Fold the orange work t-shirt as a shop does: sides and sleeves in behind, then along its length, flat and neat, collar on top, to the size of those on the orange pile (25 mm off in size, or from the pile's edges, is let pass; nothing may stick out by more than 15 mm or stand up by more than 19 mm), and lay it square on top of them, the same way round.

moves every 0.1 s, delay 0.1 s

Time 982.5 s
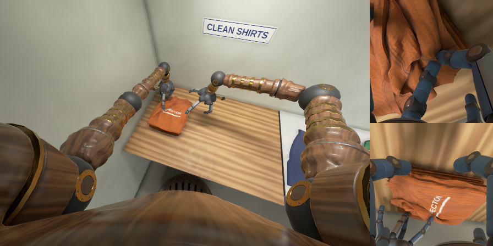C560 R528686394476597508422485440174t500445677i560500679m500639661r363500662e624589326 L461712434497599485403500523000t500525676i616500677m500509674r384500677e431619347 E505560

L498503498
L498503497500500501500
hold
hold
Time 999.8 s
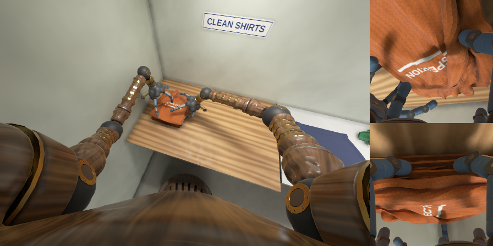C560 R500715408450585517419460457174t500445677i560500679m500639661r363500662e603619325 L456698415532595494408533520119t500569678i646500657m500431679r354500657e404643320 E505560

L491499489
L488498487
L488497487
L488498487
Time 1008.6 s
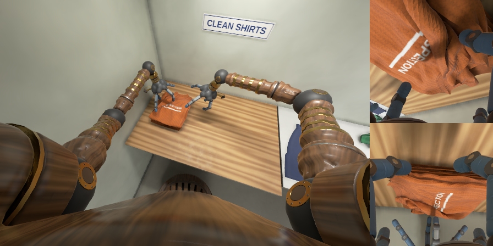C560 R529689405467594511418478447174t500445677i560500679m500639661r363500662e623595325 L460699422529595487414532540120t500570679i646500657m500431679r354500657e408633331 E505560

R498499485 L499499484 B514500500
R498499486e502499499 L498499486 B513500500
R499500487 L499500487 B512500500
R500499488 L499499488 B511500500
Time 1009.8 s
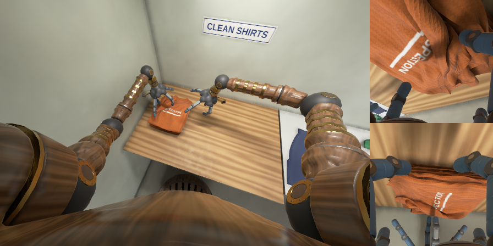C560 R528688395467594511419478447174t500445677i560500679m500639661r363500662e628595321 L459699412530595486414532540120t500570679i646500657m500431679r354500657e404641322 E505560

hold
hold
L502497503
L504495508
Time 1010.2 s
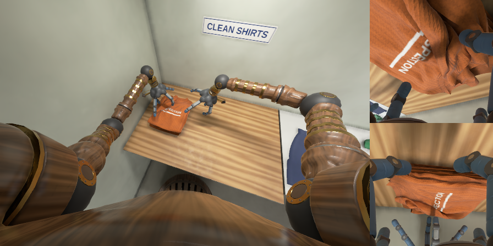C560 R528688395467594511419477447174t500445677i560500679m500639661r363500662e628595321 L459699412529595486414533540120t500570679i646500657m500431679r354500657e404641322 E505560

L506495512
L508497514
L507499513
L505501509
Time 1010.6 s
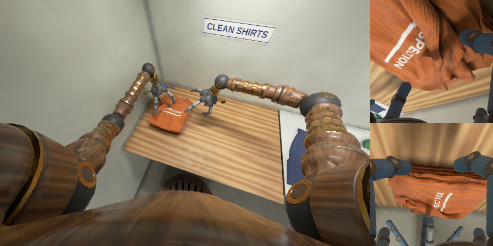C560 R528688395467594511419477447174t500445677i560500679m500639661r363500662e628595321 L461697417530595486415533540120t500570679i646500657m500431679r354500657e407637328 E505560

L503504504
L501506500
L501510498
L501513498
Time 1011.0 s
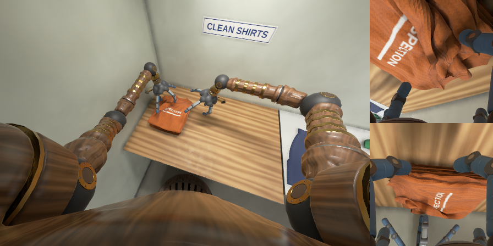C560 R528688395467594511419477447174t500445677i560500679m500639661r363500662e628595321 L463699420529595486415533540120t500570679i646500657m500431679r354500657e409635330 E505560

L502513498
L502512498
L502511498
L501508498
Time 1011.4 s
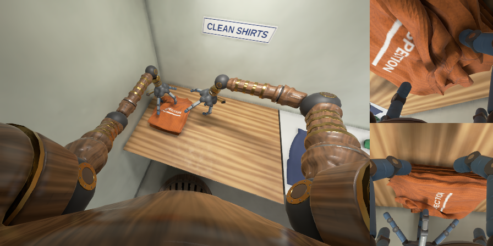C560 R528688395467594511419477447174t500445677i560500679m500639661r363500662e628595321 L464705420530595486415533540120t500570679i646500657m500431679r354500657e410636329 E505560

L501504498
L501500498
L501491498
L500483498
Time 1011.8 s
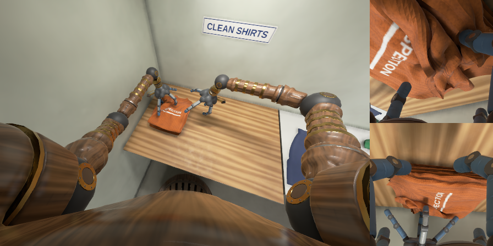C560 R528688395467594511419477447174t500445677i560500679m500639661r363500662e628595321 L464707420529595486414532540120t500570679i646500657m500431679r354500657e411637329 E505560

L499479499
L500480499
L502485502
L505491506
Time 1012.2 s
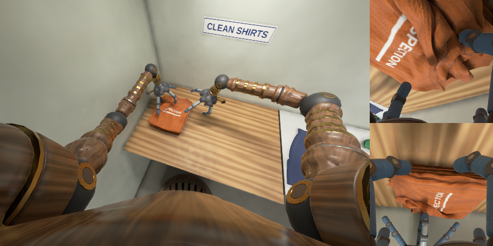C560 R528688395467594511419477447174t500445677i560500679m500639661r363500662e628595321 L464700419529595487414532540120t500570679i646500657m500431679r354500657e409636329 E505560

L507495509
L507497510
L506499509
L504501506
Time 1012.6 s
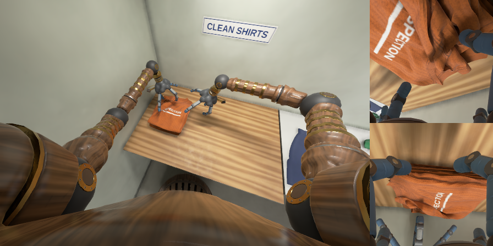C560 R528688395467594511419477447174t500445677i560500679m500639661r363500662e628595321 L467697423530595486414533540120t500570679i646500657m500431679r354500657e412632333 E505560

L502504502
L501506500
L501510499
L501512498
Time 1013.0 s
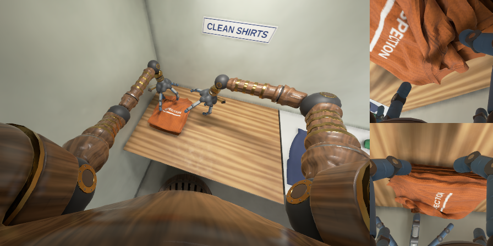C560 R528688395467594511419477447174t500445677i560500679m500639661r363500662e628595321 L468699425529595486415533540120t500570679i646500657m500431679r354500657e414631335 E505560

L501513498
L500513498
L501511498
L501508498
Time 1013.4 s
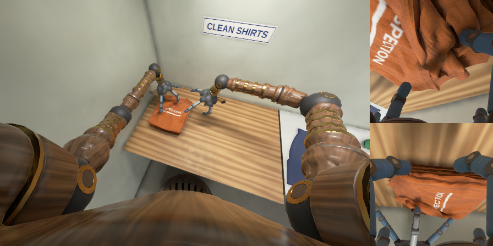C560 R528688395467594511419477447174t500445677i560500679m500639661r363500662e628595321 L469705425530595486415533540120t500570679i646500657m500431679r354500657e416632335 E505560

hold
L500499498
L500492499
L500484499e497492506
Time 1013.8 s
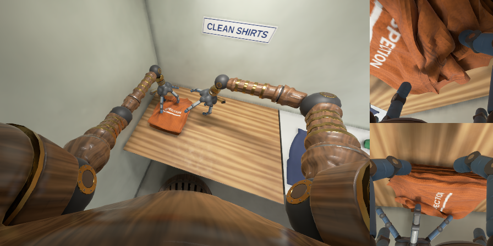C560 R528688395467594511419477447174t500445677i560500679m500639661r363500662e628595321 L469707425529595487414532540119t500569679i646500657m500431679r354500657e416632335 E505560

L500479499
L499479499
L501485501
L503491504
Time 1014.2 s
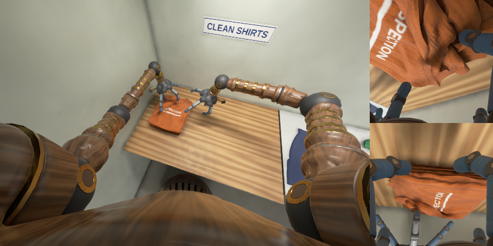C560 R528688395467594511419477447174t500445677i560500679m500639661r363500662e628595321 L469700425529595487414532540120t500570679i646500657m500431679r354500657e414631335 E505560

L505495507
L505497510
L505499508
L504501506
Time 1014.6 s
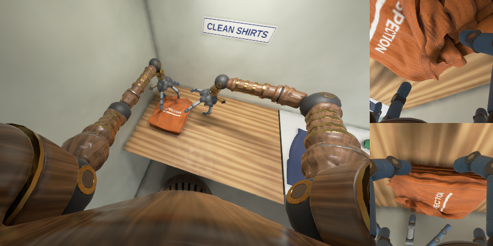C560 R528688395467594511419477447174t500445677i560500679m500639661r363500662e628595321 L471697429530595486415533540120t500570679i646500657m500431679r354500657e417627339 E505560

L502504502
L500507499
L499510498
L500512499
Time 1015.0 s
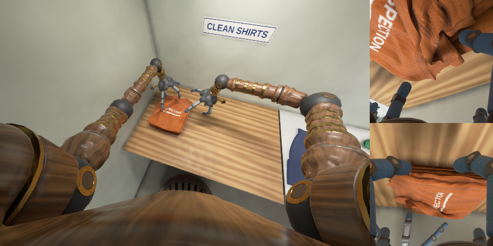C560 R528688395467594511419477447174t500445677i560500679m500639661r363500662e628595321 L472700431529595486414533540120t500570679i646500657m500431679r354500657e419626340 E505560

L500513499
L500513498
L500511498
L499508498
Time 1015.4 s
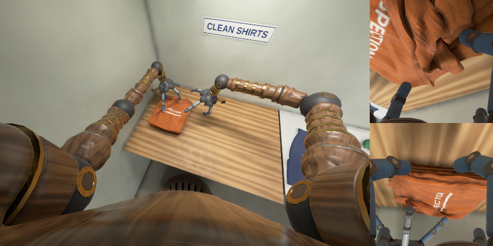C560 R528688395467594511419477447174t500445677i560500679m500639661r363500662e628595321 L472706431530594486415533540120t500570679i646500657m500431679r354500657e421626340 E505560

hold
L499499499
L499491498
L500482498
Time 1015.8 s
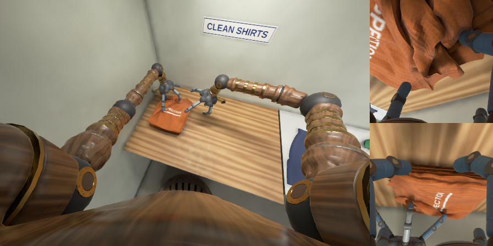C560 R528688395467594511419477447174t500445677i560500679m500639661r363500662e628595321 L472708431529595486414532540119t500569679i646500657m500431679r354500657e422626340 E505560

L500479499
L500480499
L500487498
hold
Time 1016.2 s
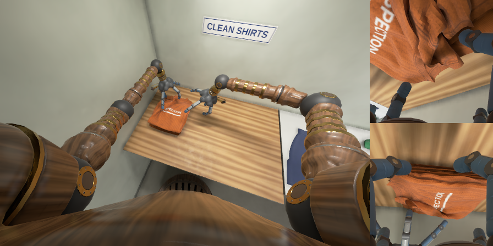C560 R528688395467594511419477447174t500445677i560500679m500639661r363500662e628595321 L472700431529595487414532540120t500570679i646500657m500431679r354500657e419626340 E505560

hold
hold
L500494498501501501500t500497500m500503500
L500490498502502503500t500492500m500508500
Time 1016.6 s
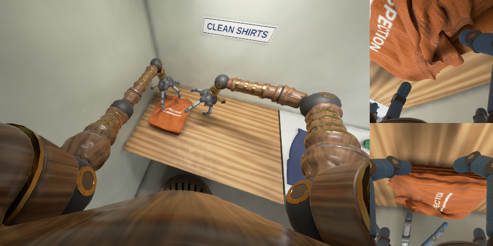C560 R528688395467594511419477447174t500445677i560500679m500639661r363500662e628595321 L472699431529595486414532540120t500570679i646500657m500431679r354500657e419626340 E505560

L499487498502502505500t500488500m500512500
L498484497503503506500t500488500m500512500
L498484497503504506500t500488500m500512500e497492505
L497486496503504507500t500487500m500512500
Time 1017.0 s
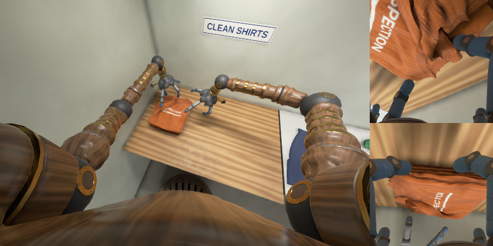C560 R528688395467594511419477447174t500445677i560500679m500639661r363500662e628595321 L471694431523597489414525544097t500558679i646500657m500441679r354500657e417626340 E505560

L496487497503503507500t500487500m500512500
L496489496503503506500t500494500m500512500
L496492496503503505500t500495500m500505500
L496496497502502504500t500497500m500504500
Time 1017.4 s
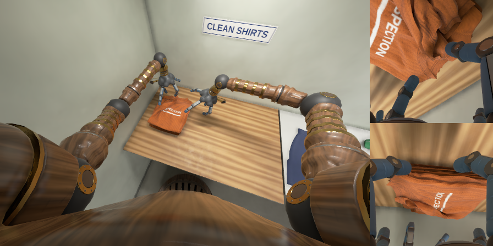C560 R528688395467594511419477447174t500445677i560500679m500639661r363500662e628595321 L469689430512599493414514550068t500543679i646500657m500456679r354500657e415625340 E505560

L498498498t500493498i498500502m500507498r501500501
L499498499t500499500i500500501m500502500r501500500
Lr501500500
Lr499500499
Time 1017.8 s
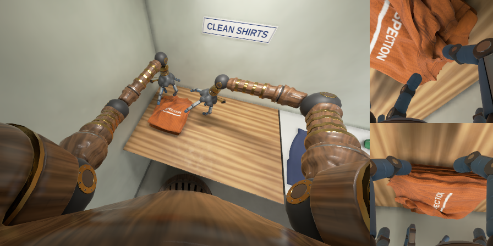C560 R528688395467594511419477447174t500445677i560500679m500639661r363500662e628595321 L468688429509599495415510552056t500538678i646500658m500462678r355500658e414625340 E505560

hold
hold
hold
L499499499i502500498
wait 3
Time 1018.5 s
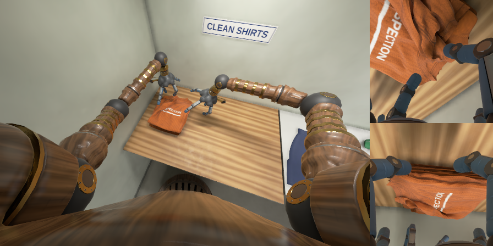C560 R528688395467594511419477447174t500445677i560500679m500639661r363500662e628595321 L468688429509599495415510551060t500540679i644500659m500460679r354500657e414624340 E505560

L502499497
L504499495501501501500
L506499493502501502500
L507499492502501503500
L508499491502501503500
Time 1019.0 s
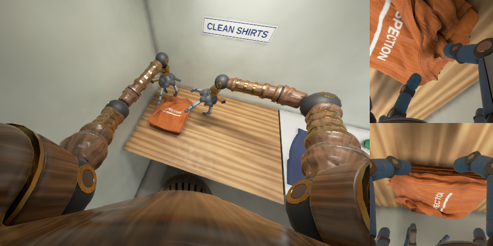C560 R528688395467594511419477447174t500445677i560500679m500639661r363500662e628595321 L470687428507600496415508552060t500540679i644500659m500460679r354500657e414626339 E505560

L509500491502501503500
L509500491501501503500
L508499492501501503500
L506499493501501502500
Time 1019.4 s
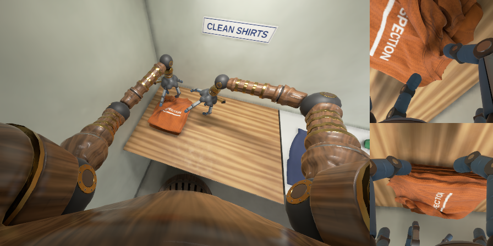C560 R528688395467594511419477447174t500445677i560500679m500639661r363500662e628595321 L473688425503600499416503554060t500540679i644500659m500460679r354500657e415627338 E505560

L504500494501501501500
L502499496
hold
hold
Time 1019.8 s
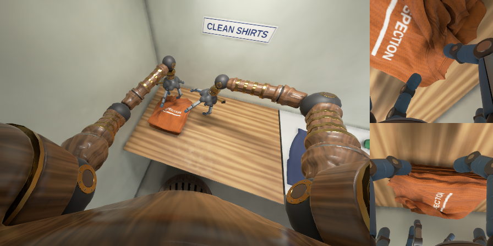C560 R528688395467594511419477447174t500445677i560500679m500639661r363500662e628595321 L475688423500600500416500555060t500540679i644500659m500460679r354500657e415628337 E505560

hold
L500501501500501501500
L501503502500502503500
L502505502500503503500
L502507502500503504500
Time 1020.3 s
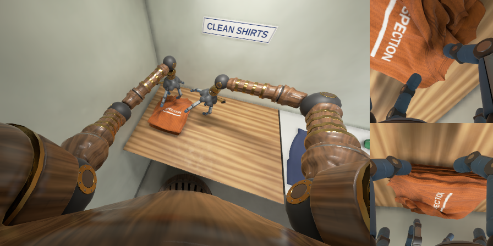C560 R528688395467594511419477447174t500445677i560500679m500639661r363500662e628595321 L476688424498600500417499556060t500540679i644500659m500460679r354500657e416628338 E505560

L501510503499503504500
L502511503499504505500
L502512503500504505500
L502513503500504505500
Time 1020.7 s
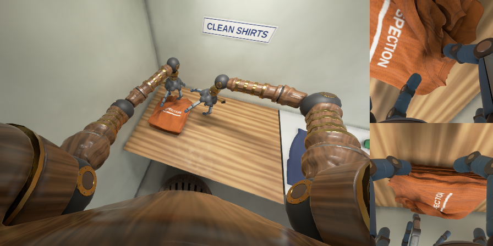C560 R528688395467594511419477447174t500445677i560500679m500639661r363500662e628595321 L476693425492600499420494560060t500540679i644500659m500460679r354500657e421625341 E505560

L502514502500505506500
L501515501500505506500
L501515501500504505500
L501514501500504505500
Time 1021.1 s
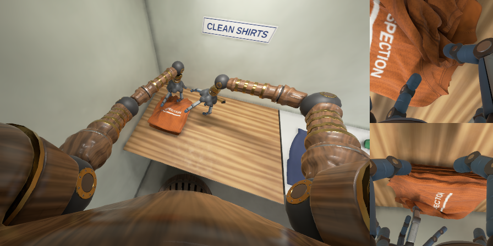C560 R528688395467594511419477447174t500445677i560500679m500639661r363500662e628595321 L477700427483599499426488566060t500540679i644500659m500460679r354500657e426624343 E505560

L501512500500504504500
L500511499500503504500
L499509499500502503500
L499507499500502502500
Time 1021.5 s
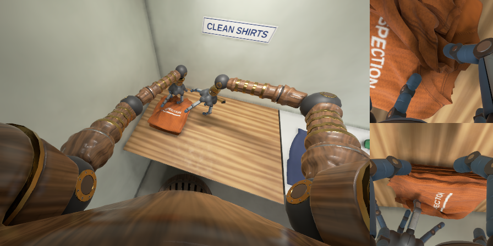C560 R528688395467594511419477447174t500445677i560500679m500639661r363500662e628595321 L477706428476597499430484570060t500540679i644500659m500460679r354500657e432623344 E505560

hold
L500500498
hold
hold
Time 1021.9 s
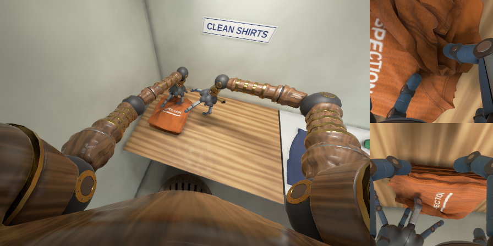C560 R528688395467594511419477447174t500445677i560500679m500639661r363500662e628595321 L477708428475597499432483571060t500540679i644500659m500460679r354500657e434623344 E505560

Lt500497500i502500498m500502500
Lt500494500m500504500
Lm500505500
Lt500494500m500505500
Lt500494500m500505500
